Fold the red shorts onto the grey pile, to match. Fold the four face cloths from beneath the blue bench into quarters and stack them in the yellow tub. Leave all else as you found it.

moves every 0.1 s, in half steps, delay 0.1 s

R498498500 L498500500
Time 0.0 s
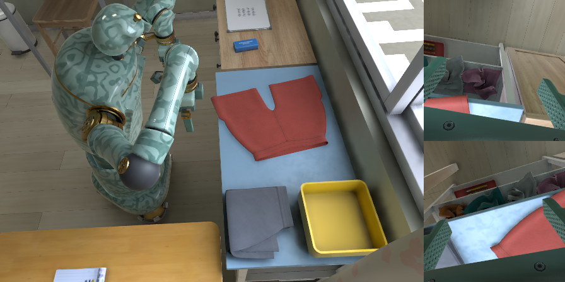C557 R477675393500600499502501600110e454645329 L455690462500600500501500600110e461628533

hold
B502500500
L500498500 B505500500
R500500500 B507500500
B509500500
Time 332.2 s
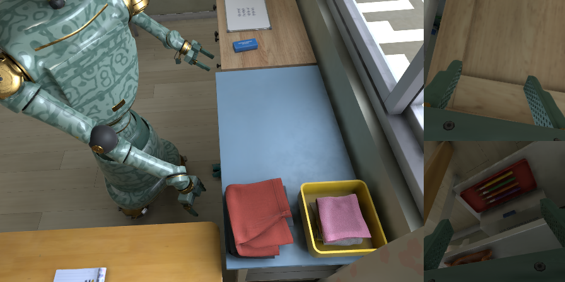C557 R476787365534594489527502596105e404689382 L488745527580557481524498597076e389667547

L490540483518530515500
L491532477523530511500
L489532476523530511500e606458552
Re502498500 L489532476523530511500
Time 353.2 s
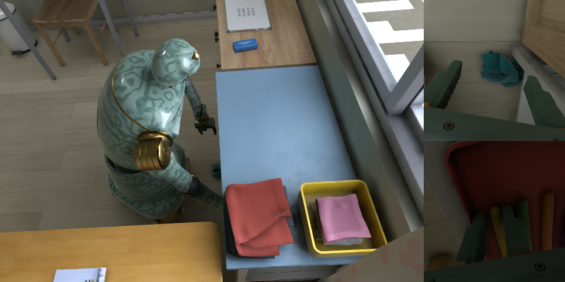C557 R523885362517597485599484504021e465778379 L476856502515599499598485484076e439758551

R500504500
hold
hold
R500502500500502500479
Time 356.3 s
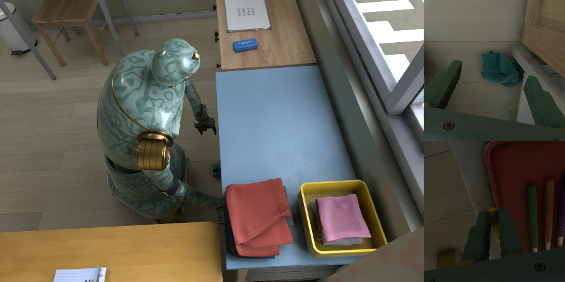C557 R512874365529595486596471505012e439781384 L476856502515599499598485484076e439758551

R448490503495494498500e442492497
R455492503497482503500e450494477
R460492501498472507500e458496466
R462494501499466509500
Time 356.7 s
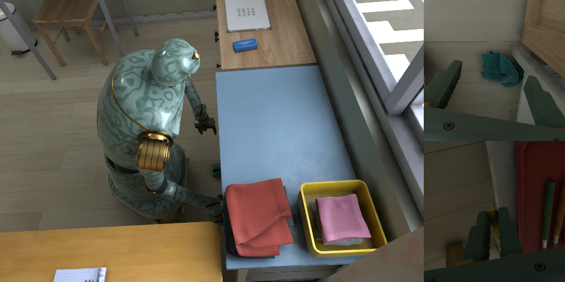C557 R502872366531594485595471514012e427780384 L476856502515599499598485484076e439758551

R461494499499466509500
R460494499499466509500
R460494499499466509500
R460494499500466511500
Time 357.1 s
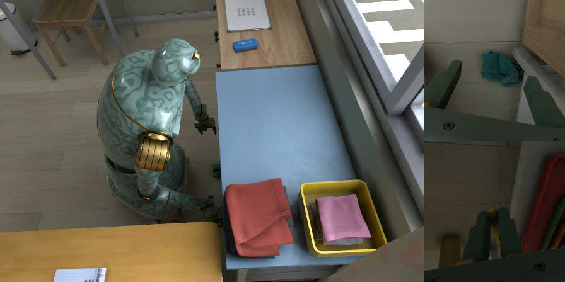C557 R494871366528596491590477537012e420778376 L476856502515599499598485484076e439758551

R461492499500466511500
R460494499499466509500
R463494498499466509500
R468496499498464507500
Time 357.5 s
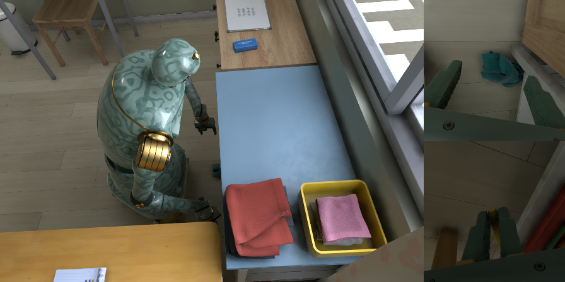C557 R486870366522597496580484558012e414776369 L476856502515599499598485484076e439758551

R471498497498462505500e489488451
R471500495497462503500
R471500497498462505500
R471500497498460505500
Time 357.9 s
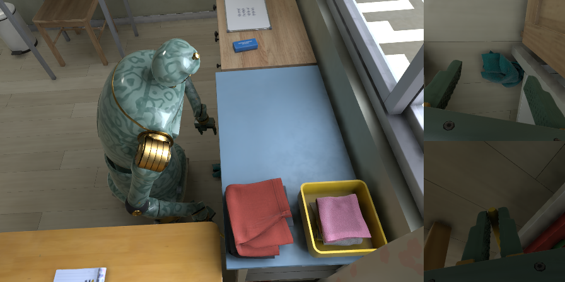C557 R480869366519598499561488578012e411774359 L476856502515599499598485484076e439758551

R471500497498460505500
R471498495499462503500
R471498497499462503500
R471500497498462505500
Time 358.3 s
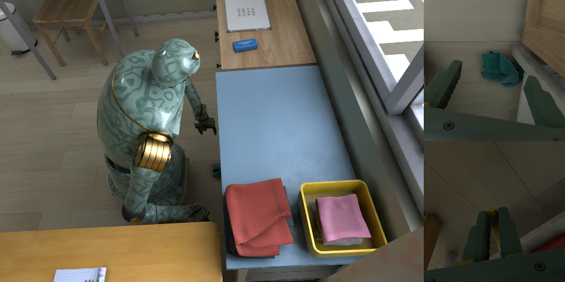C557 R474869365516599502537492592012e410771351 L476856502515599499598485484076e439758551

R471500497498462505500
R471498495498460505500
R473498497497460503500
R478502499497462503500
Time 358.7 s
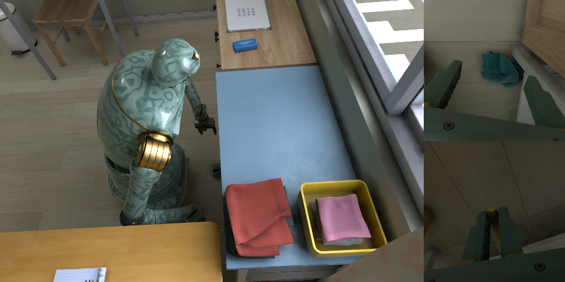C557 R468869365512599504510495599012e411768344 L476856502515599499598485484076e439758551

R481504500497464503500
R482504498496464501500
R482502498496464501500
R483502500496464501500
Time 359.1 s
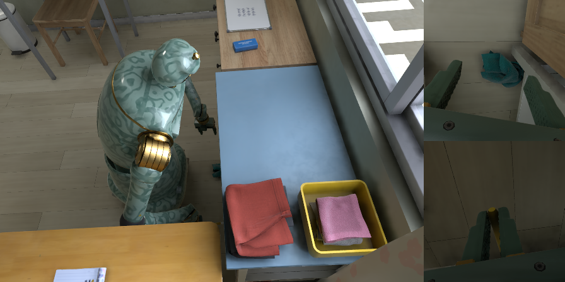C557 R464870365509599504483498599012e412766339 L476856502515599499598485484076e439758551

R483502500496464501500
R483502500496462501500
R483502500496462501500
R483504500496464501500
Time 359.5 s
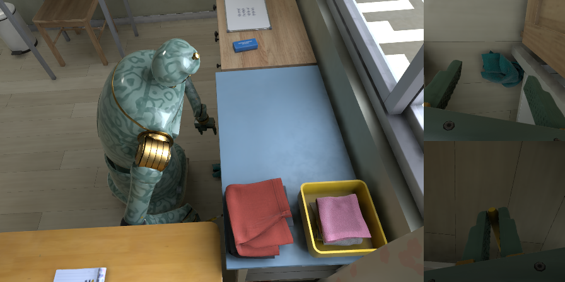C557 R461871365507600503457500590012e414765335 L476856502515599499598485484076e439758551

R483504500496464501500
R485502499496464501500
R483502500496462501500
R483502500496462501500
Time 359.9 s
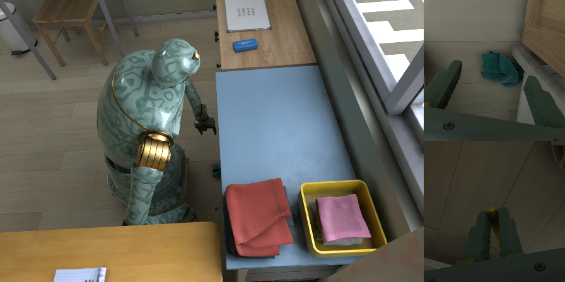C557 R457872365506600502435503576012e416764333 L476856502515599499598485484076e439758551

R483504500496464501500e514496487
R483504500496464501500
R482502498496464501500
R483502500496464501500
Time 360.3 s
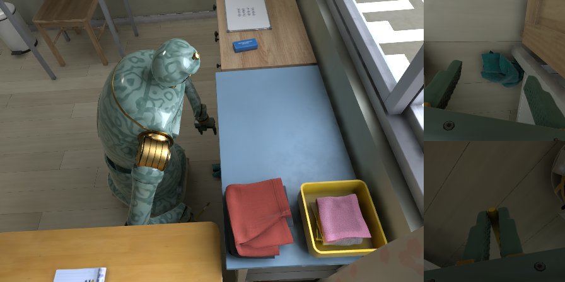C557 R454873365505600500417504556012e419763330 L476856502515599499598485484076e439758551

R487502500498470501500
R494502500498484501500
R497500499
R500498500500500500500
